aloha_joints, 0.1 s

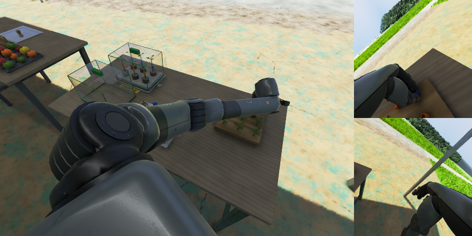R joints 59 93 -17 118 91 -93 44, 514 -304 1319, 0 0 -100, 100 0 0, 96, tips 17 -13 122, 29 106 123, 6 107 125, -18 107 121. L joints 50 23 -41 47 20 -57 57, 767 250 851, 0 0 -100, -92 -40 1, 5, tips 17 -35 124, 24 -57 125, 6 -56 125, -13 -40 67. Torso joints 695. Base. Head 52 50. Camera 98 60 1446, 40 50 -77, 78 -62 0
[0.881, 0.408, -0.719, 0.813, 0.342, -0.993, 0.993, 0.05, 0.017, -0.035, 0.124, 0.024, -0.057, 0.125, 0.006, -0.056, 0.125, -0.013, -0.040, 0.067, 1.037, 1.615, -0.305, 2.059, 1.595, -1.618, 0.765, 1.00, 0.017, -0.013, 0.122, 0.029, 0.106, 0.123, 0.006, 0.107, 0.125, -0.018, 0.107, 0.121, 0.695, 0.000, 0.000, 0.000, 0.899, 0.873]

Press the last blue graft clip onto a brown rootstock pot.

[0.881, 0.408, -0.719, 0.811, 0.343, -0.992, 0.993, 0.00, 0.017, -0.039, 0.123, 0.024, -0.055, 0.124, 0.006, -0.055, 0.124, -0.013, -0.040, 0.066, 1.037, 1.614, -0.305, 2.059, 1.595, -1.619, 0.765, 1.00, 0.017, -0.013, 0.122, 0.029, 0.106, 0.124, 0.006, 0.107, 0.125, -0.018, 0.107, 0.121, 0.695, 0.000, 0.000, 0.000, 0.898, 0.873]
